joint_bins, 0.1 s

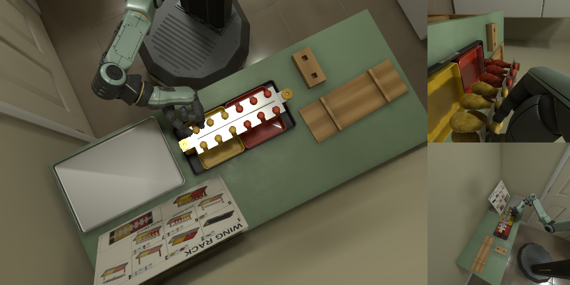R joints -23 16 104 62 -99 -127, 467 391 1011, 35 72 -60, -90 43 0, 8, tips 20 37 148, 21 74 150, 8 54 75, -14 52 67. Torso joints 695. Base. Camera 564 535 2028, -9 -8 -99, -56 83 -1

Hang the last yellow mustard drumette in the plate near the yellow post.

128 128 128 128 128 128 18 128 127 128 128 129 128 128 128 128 128 128 128 128 128 128 128
